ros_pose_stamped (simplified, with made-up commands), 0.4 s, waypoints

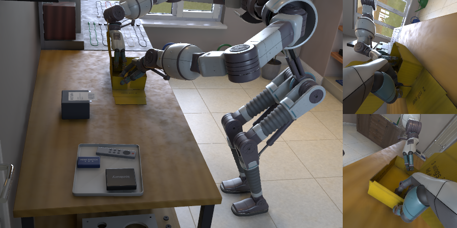R 766 -185 801, 0 -5 -100, 4 100 -5, 16, tips 27 39 152, 42 74 152, 7 75 151. L 765 35 807, 63 -14 -76, 7 99 -12, 0, tips 16 -50 152, 28 -65 154, 5 -68 155. Base. Camera 1028 1817 1633, -24 -85 -48, -97 22 9
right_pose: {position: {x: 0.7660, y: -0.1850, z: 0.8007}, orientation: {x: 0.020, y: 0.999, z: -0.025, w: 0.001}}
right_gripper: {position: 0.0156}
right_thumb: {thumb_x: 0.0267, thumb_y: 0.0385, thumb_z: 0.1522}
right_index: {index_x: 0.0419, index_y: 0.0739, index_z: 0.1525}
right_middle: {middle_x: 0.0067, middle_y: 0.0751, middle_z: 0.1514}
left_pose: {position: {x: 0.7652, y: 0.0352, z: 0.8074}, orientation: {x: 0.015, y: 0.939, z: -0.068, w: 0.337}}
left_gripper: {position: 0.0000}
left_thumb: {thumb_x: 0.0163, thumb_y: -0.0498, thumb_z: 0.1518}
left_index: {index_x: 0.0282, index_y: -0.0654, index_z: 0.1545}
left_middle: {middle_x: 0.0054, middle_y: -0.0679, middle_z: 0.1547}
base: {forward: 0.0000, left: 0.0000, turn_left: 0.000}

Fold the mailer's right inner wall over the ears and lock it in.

right_pose: {position: {x: 0.7653, y: -0.1865, z: 0.7982}, orientation: {x: 0.010, y: 0.999, z: -0.041, w: -0.001}}
right_gripper: {position: 0.0011}
right_thumb: {thumb_x: 0.0284, thumb_y: 0.0841, thumb_z: 0.1288}
right_index: {index_x: 0.0292, index_y: 0.0498, index_z: 0.1417}
right_middle: {middle_x: 0.0067, middle_y: 0.0661, middle_z: 0.1474}
left_pose: {position: {x: 0.7662, y: 0.0363, z: 0.8001}, orientation: {x: 0.014, y: 0.941, z: -0.064, w: 0.331}}
left_thumb: {thumb_x: 0.0242, thumb_y: -0.0807, thumb_z: 0.1379}
left_index: {index_x: 0.0288, index_y: -0.0433, index_z: 0.1443}
left_middle: {middle_x: 0.0062, middle_y: -0.0550, middle_z: 0.1493}
base: {forward: -0.0001, left: 0.0001, turn_left: 0.000}
